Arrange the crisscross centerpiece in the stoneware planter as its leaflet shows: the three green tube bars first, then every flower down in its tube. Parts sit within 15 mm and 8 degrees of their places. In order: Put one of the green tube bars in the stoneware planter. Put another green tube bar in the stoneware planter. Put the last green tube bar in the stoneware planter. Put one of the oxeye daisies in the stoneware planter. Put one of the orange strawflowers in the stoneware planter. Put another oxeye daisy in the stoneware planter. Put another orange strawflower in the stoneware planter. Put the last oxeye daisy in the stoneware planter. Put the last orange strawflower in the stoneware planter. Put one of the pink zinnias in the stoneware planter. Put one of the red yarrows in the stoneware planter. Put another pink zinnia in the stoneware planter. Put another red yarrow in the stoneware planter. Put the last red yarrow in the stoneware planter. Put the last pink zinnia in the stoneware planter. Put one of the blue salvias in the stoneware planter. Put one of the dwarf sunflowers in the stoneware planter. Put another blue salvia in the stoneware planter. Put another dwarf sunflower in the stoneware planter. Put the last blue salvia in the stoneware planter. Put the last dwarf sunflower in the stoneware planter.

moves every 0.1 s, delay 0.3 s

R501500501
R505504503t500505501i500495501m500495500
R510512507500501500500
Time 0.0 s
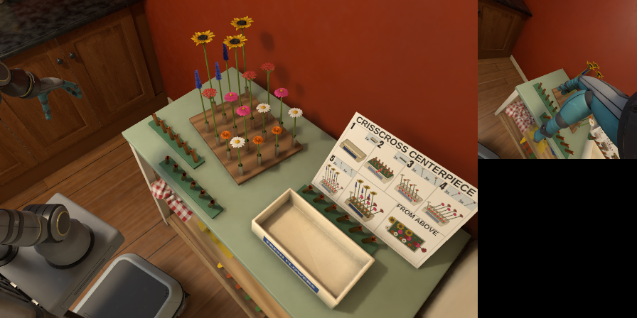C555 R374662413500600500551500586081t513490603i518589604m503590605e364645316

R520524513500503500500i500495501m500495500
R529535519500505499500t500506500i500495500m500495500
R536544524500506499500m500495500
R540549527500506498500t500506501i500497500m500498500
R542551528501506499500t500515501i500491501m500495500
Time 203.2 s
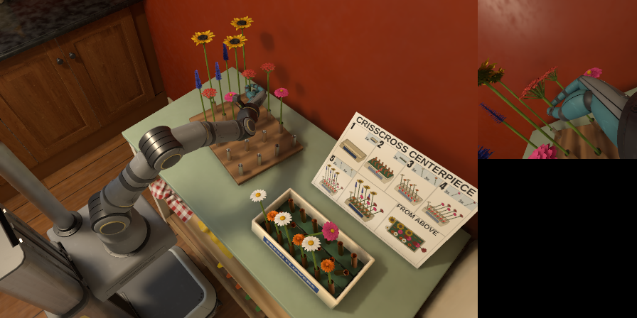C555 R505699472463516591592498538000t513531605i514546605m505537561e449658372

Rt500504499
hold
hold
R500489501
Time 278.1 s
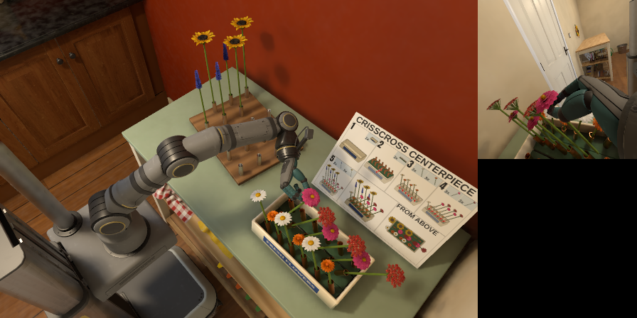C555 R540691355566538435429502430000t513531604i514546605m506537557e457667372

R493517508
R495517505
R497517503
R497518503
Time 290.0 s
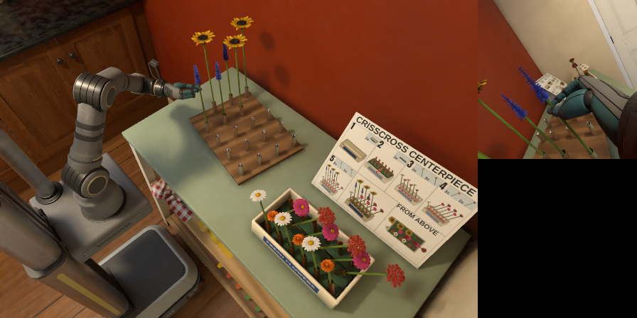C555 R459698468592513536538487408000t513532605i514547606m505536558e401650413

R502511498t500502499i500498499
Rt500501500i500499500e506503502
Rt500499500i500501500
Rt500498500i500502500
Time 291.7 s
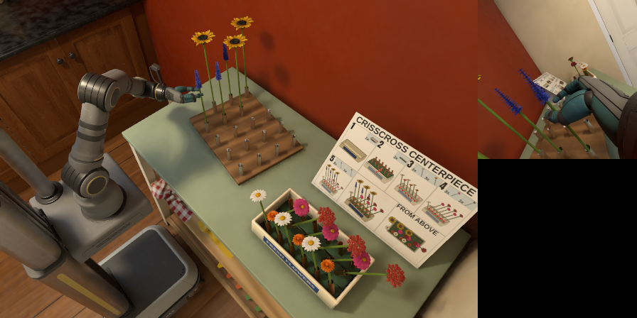C555 R459702468592513536538487408011t512522605i513556606m505536562e403652414

R478501490
R482501492
hold
hold
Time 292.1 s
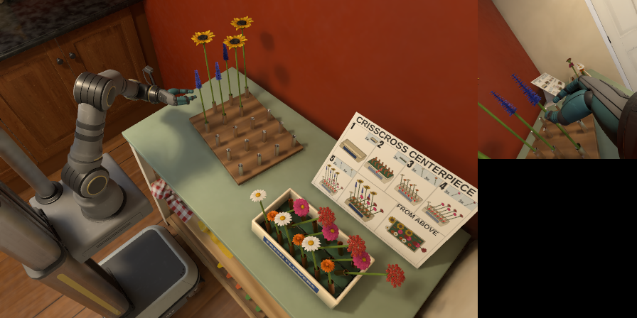C555 R453702465592513537538487408012t512522605i513556606m505536562e401650413

hold
hold
R508500503
R515500506
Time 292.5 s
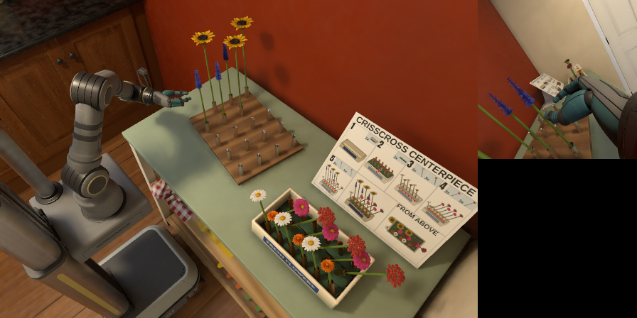C555 R449702463592513536538487408012t512522605i513556606m505536562e399649413

R522500509
R524499509
R524499509
R521499508
R515499505
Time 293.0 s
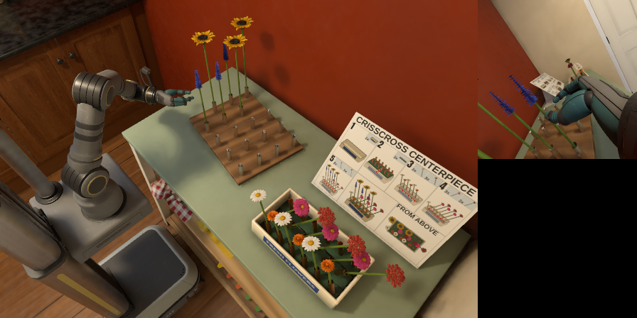C555 R452702465592513536538487408012t512522605i513556606m505536562e400650413

hold
hold
R501500500t500504500i500496500
Rt500506500i500494500
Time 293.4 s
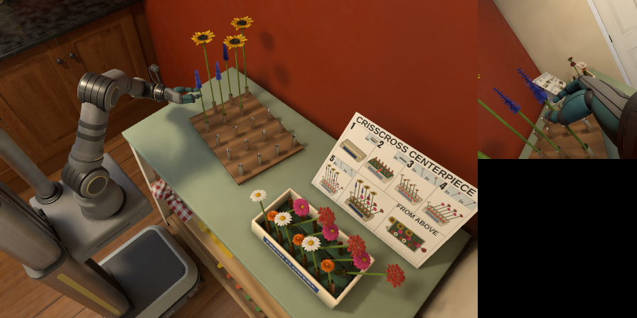C555 R459702468592513536538487408012t512522605i513556606m505536562e403652415

Rt500506500i500493500
Rt500506500i501493500
Rt500502499i500497499
Rt500505498i501494498m500500499
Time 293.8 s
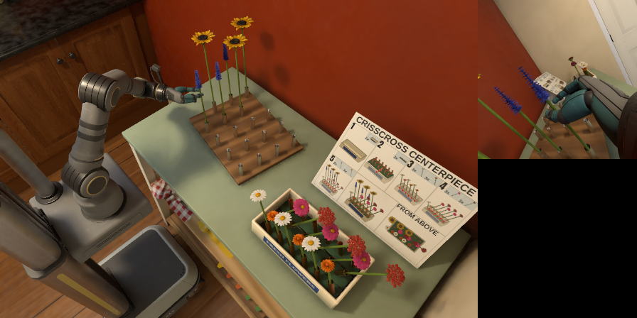C555 R460702468592513536538487408009t513524605i513555606m505536562e403652415

R501499500t500505498i501494498m500500498
R500495500i501495499m500500497
R500491501
R499487501t501503500m500500498
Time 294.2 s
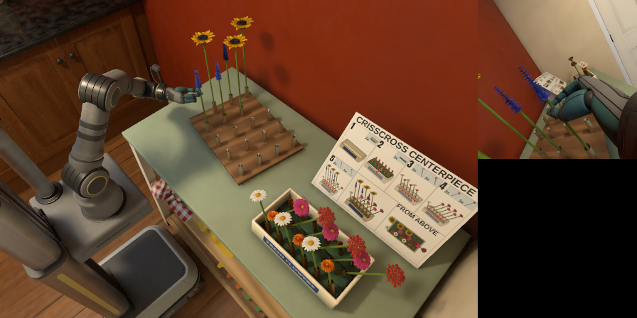C555 R460702468592513536538487408000t513530604i513547605m505536562e403652415

R500487501m500500498
R500490500
hold
hold
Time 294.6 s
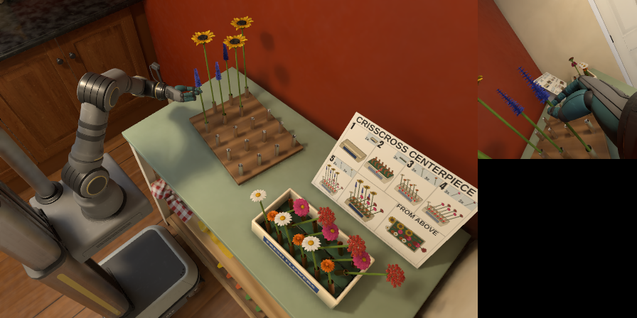C555 R459700468592513536538487408000t512531604i514546605m505536559e402651414

hold
hold
R500489501
R499477502
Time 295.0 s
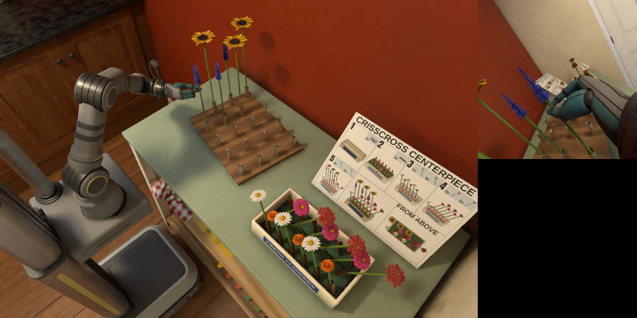C555 R459698468592513536538487408000t513531604i514546605m505536558e401651413

R498464504
R498458503
R501463501500502499500
R505472495500505498500
R517482482500511496500
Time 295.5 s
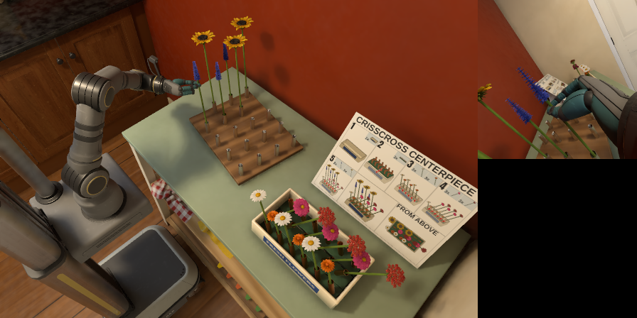C555 R459693469592513536538487408000t513531604i514546605m505536558e400649411

R530489468500515494500
R542494455500518493500
R548498449500518492500
R550500445499518493500
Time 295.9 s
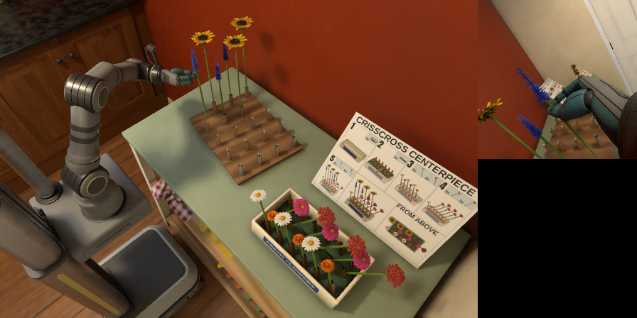C555 R460682468594512532534487407000t513531604i514546605m505536558e398647408

R550502444499517493500
R550503444500516494500
R550503444500516494500
R551503443500515494500
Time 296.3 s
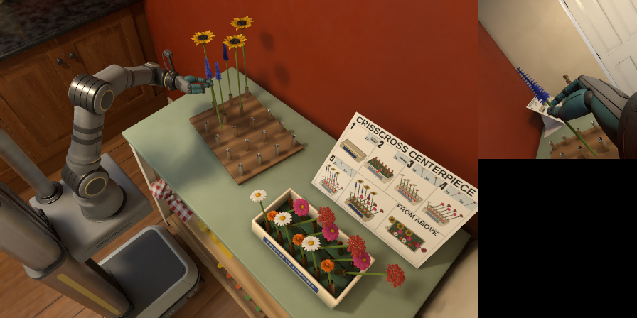C555 R474681453599504514514485402000t513531604i514546605m505536558e402648407

R551503443500515494500
R550504442500514495500
R550504443500513495500
R549505443500512495500e529516492
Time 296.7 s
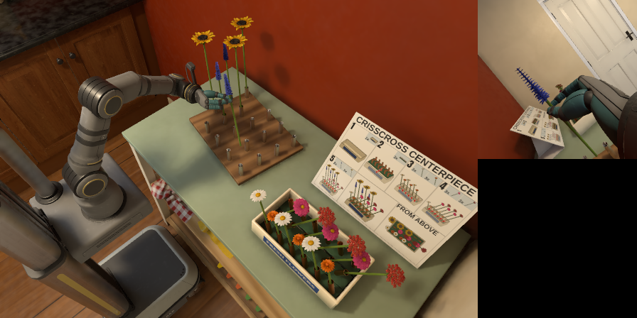C555 R489682435600497496496484401000t513531604i514546605m505536558e408650406

R550505443500512495500
R549506442500511496500
R549506442499511496500
R549506442499510496500
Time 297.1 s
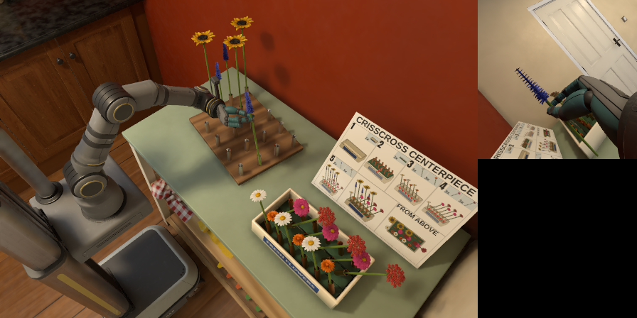C555 R503683419598492483482485403000t513531604i514546605m505536558e416654405

R549507443499510496500
R549508443500510496500t501505498i500497499
R546510446500509497500
R539511454500507497500
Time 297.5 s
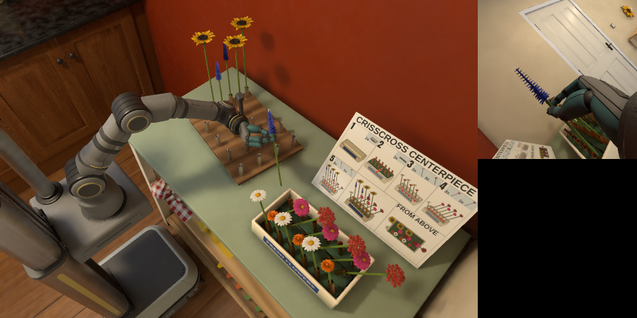C555 R521684398594487469467486407000t513531604i514546605m505536558e426661402

R530511465500505498500
R518508479
R509505490
hold
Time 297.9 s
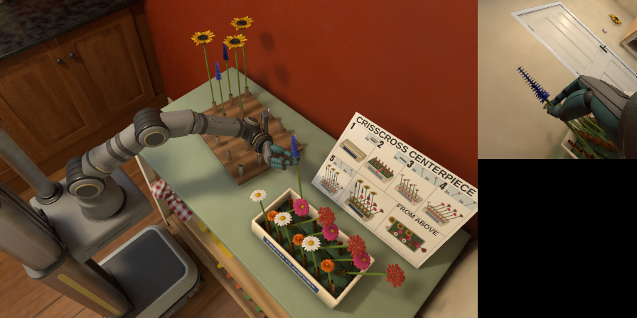C555 R536687380590483459457487411000t513532604i514547605m505536558e436673399

hold
hold
hold
hold
